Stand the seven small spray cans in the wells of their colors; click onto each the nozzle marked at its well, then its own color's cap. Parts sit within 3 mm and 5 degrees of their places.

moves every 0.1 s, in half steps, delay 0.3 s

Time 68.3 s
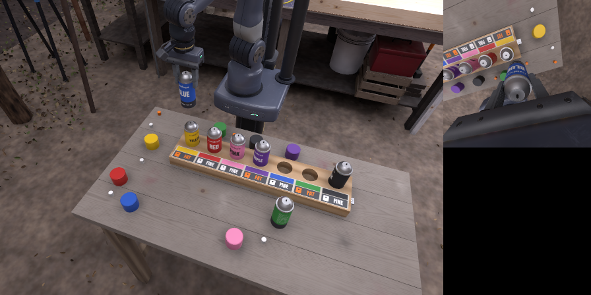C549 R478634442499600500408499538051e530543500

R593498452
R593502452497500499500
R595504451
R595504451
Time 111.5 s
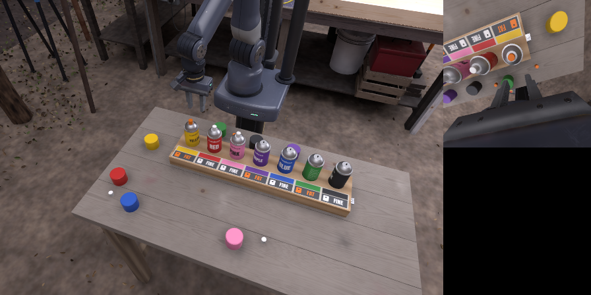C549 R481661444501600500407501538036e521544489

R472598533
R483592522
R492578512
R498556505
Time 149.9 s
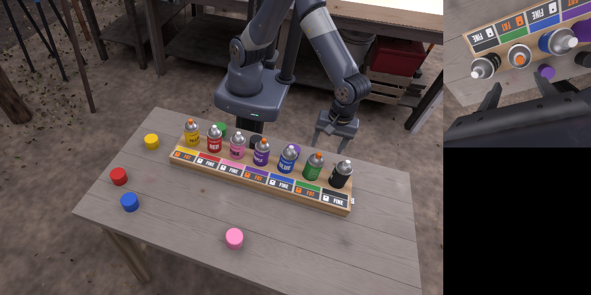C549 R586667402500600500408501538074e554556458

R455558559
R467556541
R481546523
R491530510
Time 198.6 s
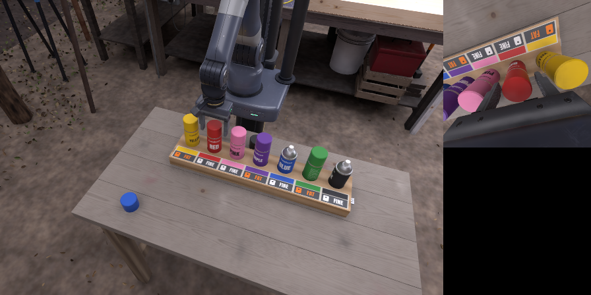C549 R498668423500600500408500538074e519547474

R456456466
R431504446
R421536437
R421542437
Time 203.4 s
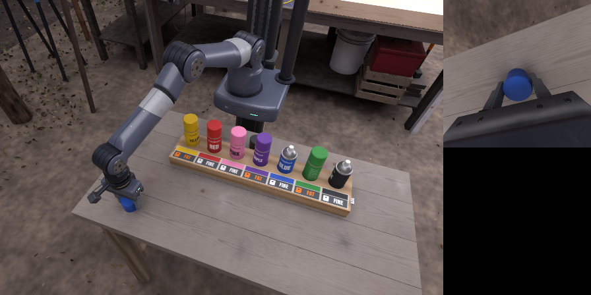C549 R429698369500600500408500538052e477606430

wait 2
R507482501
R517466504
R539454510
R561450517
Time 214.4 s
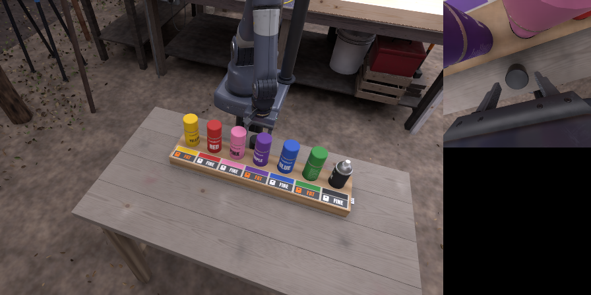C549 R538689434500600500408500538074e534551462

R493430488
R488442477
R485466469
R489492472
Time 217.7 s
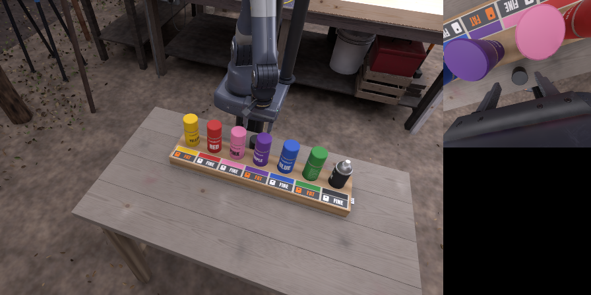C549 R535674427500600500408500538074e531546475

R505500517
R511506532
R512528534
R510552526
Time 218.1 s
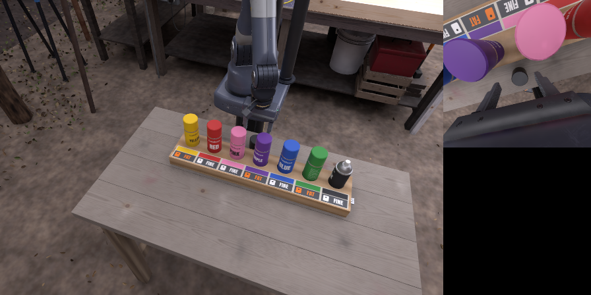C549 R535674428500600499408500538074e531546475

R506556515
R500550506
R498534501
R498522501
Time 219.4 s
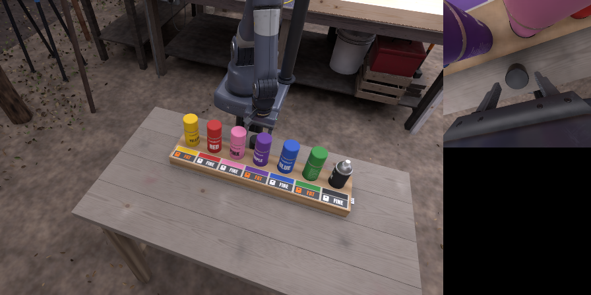C549 R538690434500600499408500538074e535551461

R498512501
R499510503
R499510503
R500510500
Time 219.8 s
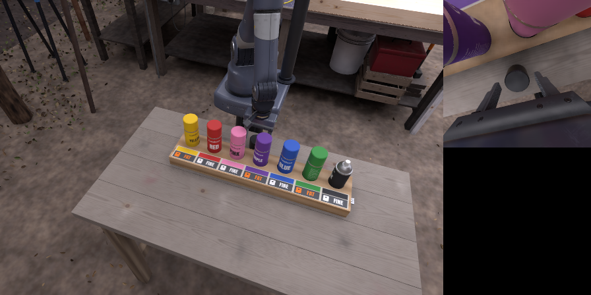C549 R538692434500600500408500538074e535553458

R500510500
R499510503
R499510503
R498510501
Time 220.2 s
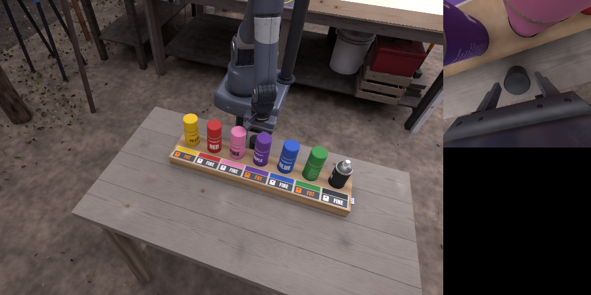C549 R538694434500600499408500538074e535554455

R498512501
R498510501500500500471
R500508500
hold
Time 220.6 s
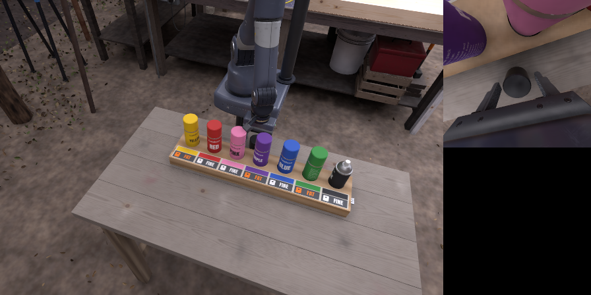C549 R538697434500600499408500538074e536556453

hold
R498500501
hold
hold
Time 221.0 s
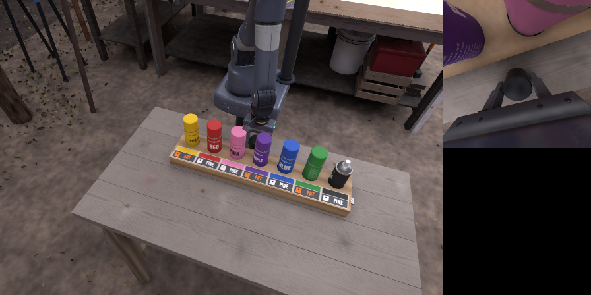C549 R538698434500600500408500538052e536557450

hold
hold
R498482501
R500462500
R502440499
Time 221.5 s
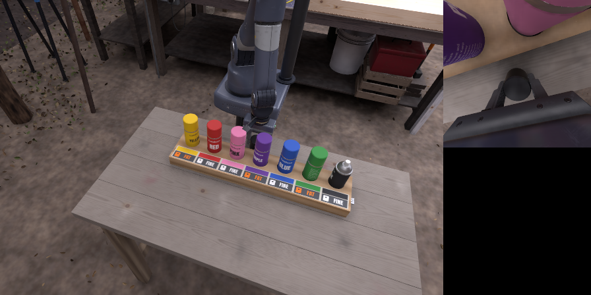C549 R538698434500600499408500538048e536557450

R506422498
R512408493
R520404485
R528408478
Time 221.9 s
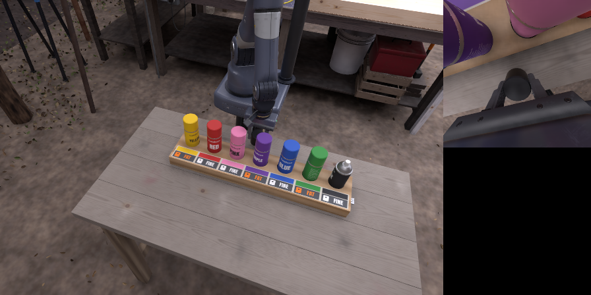C549 R538689434500600499408500538048e535552459

R536412471
R547420462
R558432455
R565446448
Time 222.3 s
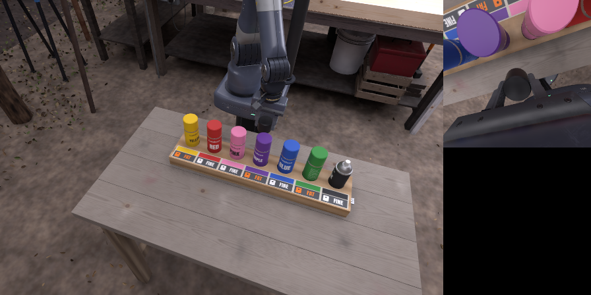C549 R543668430500600499408500538048e533545480

R570460444
R574474442
R577482439
R577490439
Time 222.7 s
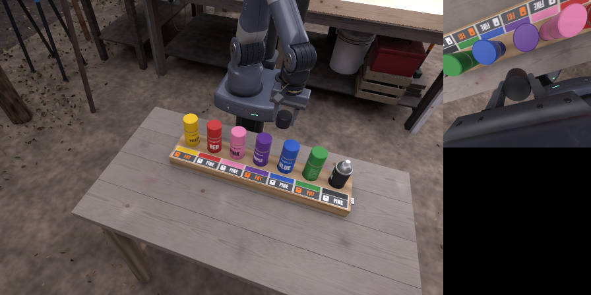C549 R556654420500600500408500538048e534544483

R579494438
R579496438
R579498438
R577498439
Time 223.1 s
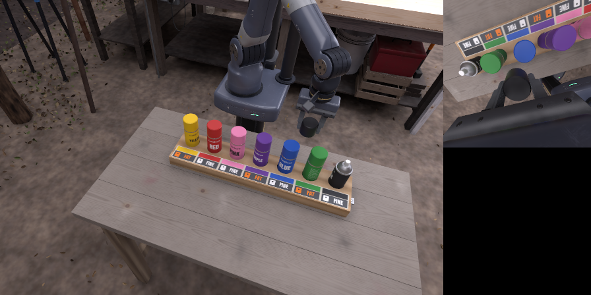C549 R573651406499600500408499538048e542548472

R576500442
R562512451
R547524462
R528528478
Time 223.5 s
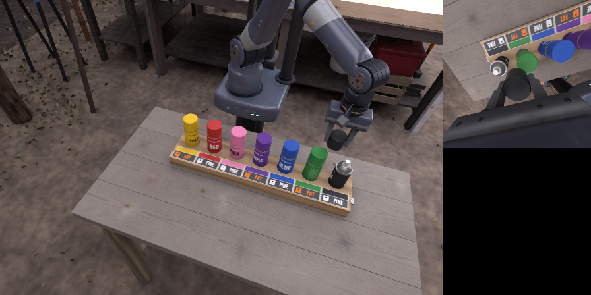C549 R591650392499600500408499538048e552555459

R510522494
R502512499
hold
hold
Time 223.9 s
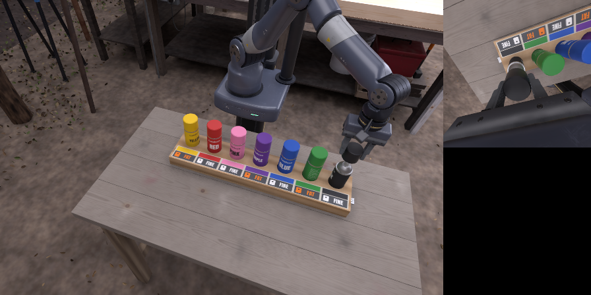C549 R600656384500600500408500538048e560563450

hold
R499512503
R499528503
R498538501
R498538501
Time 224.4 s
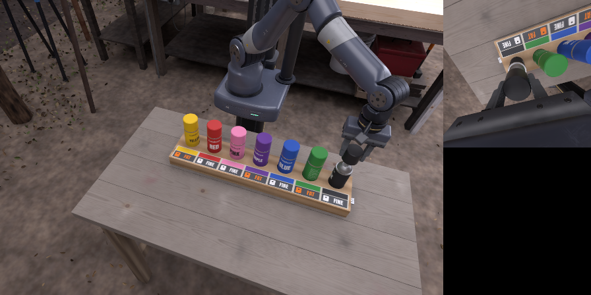C549 R600657384500600500408500538048e560564450

R499532503
R499526503499500498490
R499530503
R498536501
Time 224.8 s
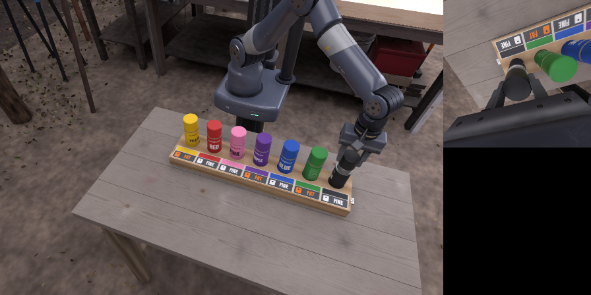C549 R600664384500600500408500538049e562566447

R499532503
R499532503500500500500
hold
hold
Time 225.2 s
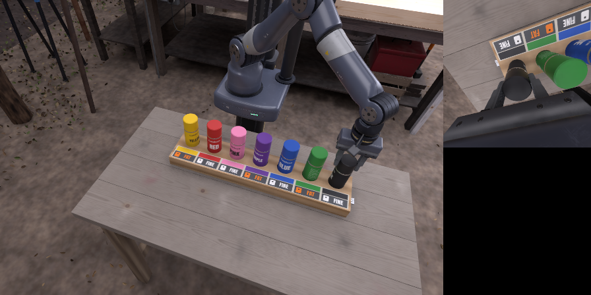C549 R600668384500600499408500538050e563568446

R499516503
R499502503500500500519
R499498503
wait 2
R499492503500500500505
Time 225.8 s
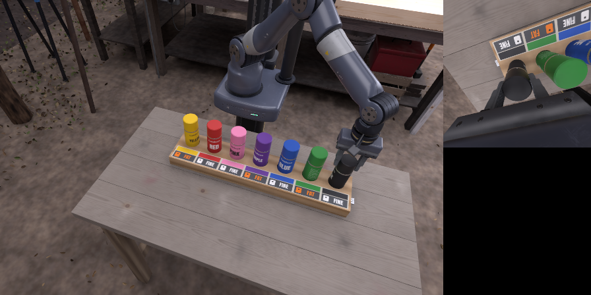C549 R600668384500600499408500538052e562568446

R499476503
R498456501
R495434504
R492420512
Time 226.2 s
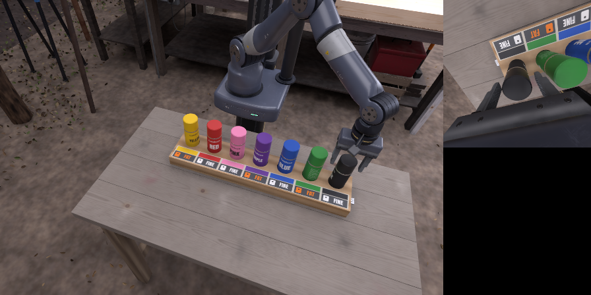C549 R600668384500600500408500538074e562567447

R480428532
R468440549
R460450561
R457456565
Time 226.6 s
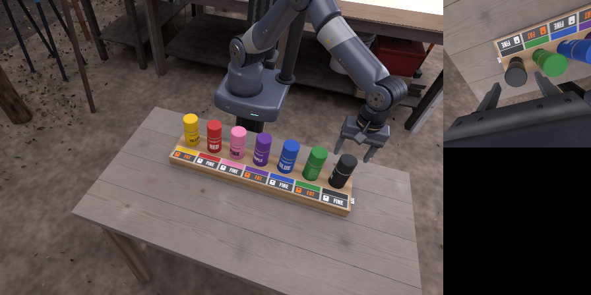C549 R600655385500600499408500538074e559562451

R463464558
R469470547
R479480532
R485486521
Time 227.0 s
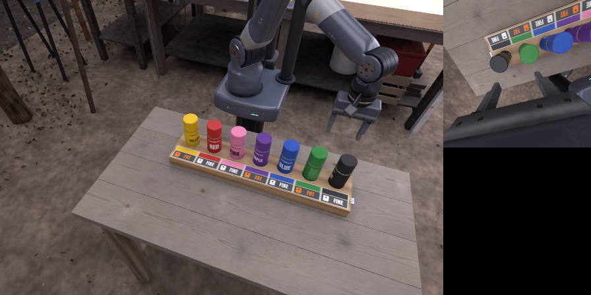C549 R592644397500600499407501538074e551553464

R492492512
hold
hold
hold
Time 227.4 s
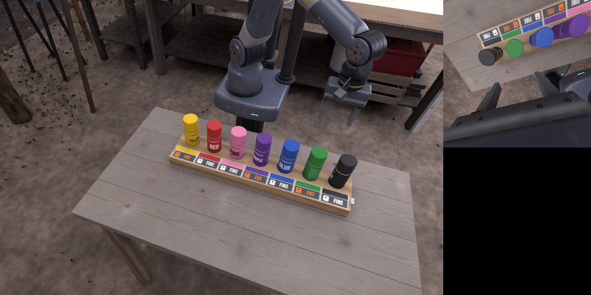C549 R587639405500600499408500538074e546549472

hold
hold
hold
hold
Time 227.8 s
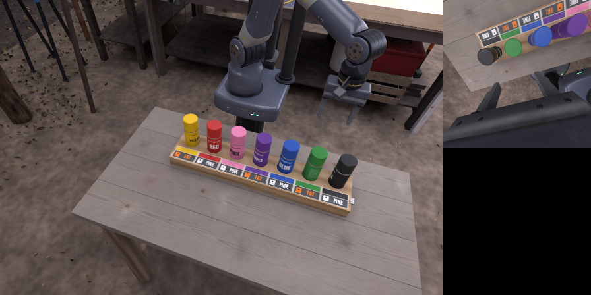C549 R587639406500600500408500538074e546549472

hold
hold
hold
hold
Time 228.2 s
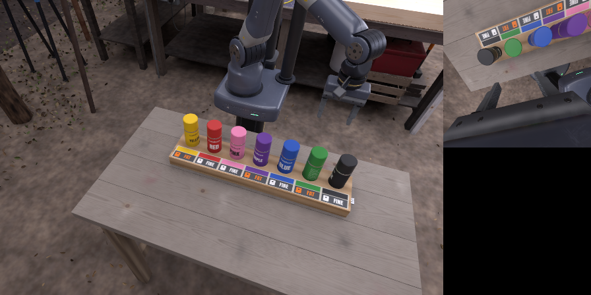C549 R587639406500600500408500538074e546549472

done
